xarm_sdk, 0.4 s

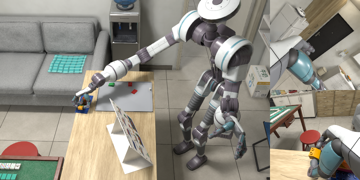R 874 -390 42, 38 47 -79, 77 -63 -1, 24, tips 25 27 134, 25 89 135, 9 55 86. L 542 621 524, 96 21 -16, 22 -98 0, 119, tips 21 14 152, 30 -130 154, 6 -130 154. Base. Camera 1315 1076 1616, -39 -62 -68, -85 53 0
right.set_servo_cartesian([874.3, -390.0, 42.4, -179.5, -37.5, 50.4])
right.set_gripper_position(175)
right.move_thumb(25.1, 27.2, 133.5)
right.move_index(24.9, 88.8, 135.4)
right.move_middle(8.9, 55.3, 85.8)
left.set_servo_cartesian([541.9, 620.7, 524.4, 179.9, -81.0, 12.6])
left.set_gripper_position(850)
left.move_thumb(21.4, 13.6, 151.9)
left.move_index(29.9, -129.6, 153.6)
left.move_middle(5.8, -130.1, 154.5)
base.move(0.0, 0.0, 0.0)

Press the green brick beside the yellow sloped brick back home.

right.set_servo_cartesian([870.9, -394.3, 59.2, -179.6, -30.8, 50.4])
right.set_gripper_position(163)
right.move_thumb(24.9, 27.3, 133.4)
right.move_index(25.0, 89.4, 135.4)
right.move_middle(8.9, 54.0, 92.3)
left.set_servo_cartesian([541.8, 620.8, 524.1, 179.9, -80.9, 12.7])
left.move_thumb(21.4, 13.5, 151.9)
left.move_index(29.9, -129.5, 153.6)
base.move(-0.1, 0.0, 0.0)
